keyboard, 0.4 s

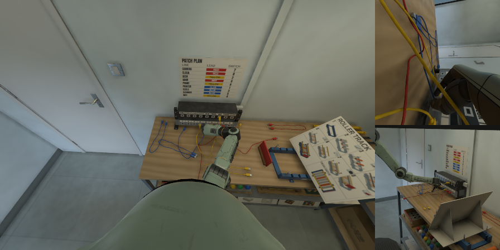R 147 818 625, -10 64 76, -99 -12 -2, 1, tips 19 42 149, 21 71 150, 8 53 89, -13 49 80. Base. Head 2 51. Camera 888, 0 78 63, 100 0 0

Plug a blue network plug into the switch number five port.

> d1 w4 x1 thumb 0 7 0 index 1 -8 0
